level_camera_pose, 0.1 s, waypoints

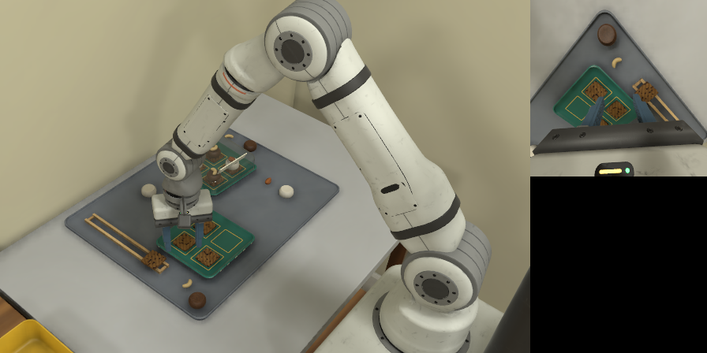R -100 912 846, 0 100 -1, -97 0 -24, 51. Base. Camera 1774, 5 65 76, 100 -7 0
R475728461500600499403500476051 B500500500

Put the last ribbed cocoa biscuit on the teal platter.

R470727460500600499400500507051
